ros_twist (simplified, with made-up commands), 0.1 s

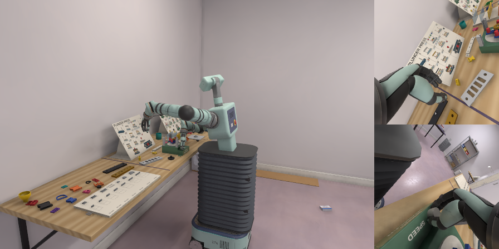R 324 81 52, 11 4 -99, -25 97 1, 16, tips 13 24 104, 20 51 104, 5 54 105. L 464 388 251, 0 0 -100, -88 48 0, 23, tips 12 -22 105, 20 -57 105, 6 -57 105. Base. Camera -449 1860 687, 37 -90 -22, -92 -38 1

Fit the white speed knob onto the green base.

right_twist: {linear: {x: -0.003, y: -0.002, z: -0.011}, angular: {x: 0.00, y: 0.00, z: 0.00}}
right_gripper: {position: 0.001}
right_thumb: {thumb_x: 0.000, thumb_y: 0.000, thumb_z: 0.000}
right_index: {index_x: 0.000, index_y: 0.000, index_z: 0.000}
right_middle: {middle_x: 0.000, middle_y: 0.000, middle_z: 0.000}
left_twist: {linear: {x: 0.000, y: 0.000, z: 0.000}, angular: {x: 0.00, y: 0.00, z: 0.00}}
left_gripper: {position: 0.023}
left_thumb: {thumb_x: 0.000, thumb_y: 0.000, thumb_z: 0.000}
left_index: {index_x: 0.000, index_y: 0.000, index_z: 0.000}
left_middle: {middle_x: 0.000, middle_y: 0.000, middle_z: 0.000}
cmd_vel: {linear: {x: 0.000, y: 0.000}, angular: {z: 0.00}}
